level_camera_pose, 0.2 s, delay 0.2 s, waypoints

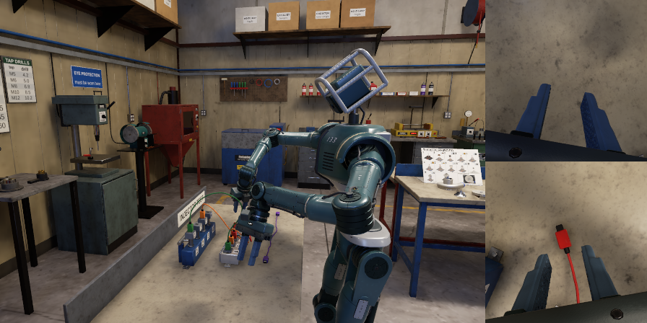R -14 520 1438, -16 92 35, 91 0 42, 35. L 11 476 876, -26 93 -27, -73 0 69, 35. Base. Camera 628, 0 20 98, 100 0 0
R497630610484592535591500542035 L503619469474593473427500569035 B500500500

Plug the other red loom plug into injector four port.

R496639609480592533584499554035 L503619469475593473427500568035
